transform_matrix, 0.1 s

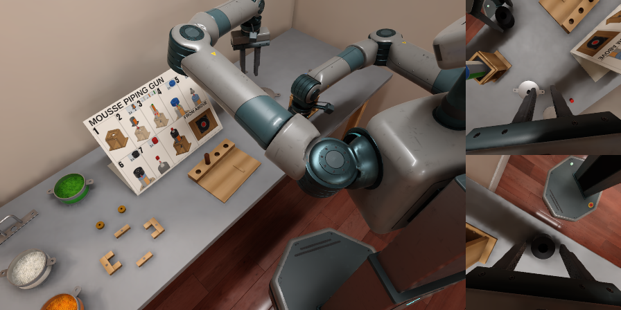R 402 118 31, 0 0 -100, -77 64 0, 87. L 672 206 178, -1 1 -100, 8 100 0, 38. Base. Camera -221 516 888, 59 -15 -79, -29 -96 -3
right matrix: -0.642 -0.767 0.000 0.402 -0.767 0.642 -0.003 0.118 0.002 -0.002 -1.000 0.031; gripper: 0.087
left matrix: -0.996 0.084 -0.010 0.672 0.084 0.996 0.006 0.206 0.011 0.005 -1.000 0.178; gripper: 0.038
base: 0.000 0.000 0.000

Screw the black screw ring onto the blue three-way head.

right matrix: -0.642 -0.767 -0.004 0.402 -0.767 0.642 0.003 0.117 0.000 0.005 -1.000 0.024
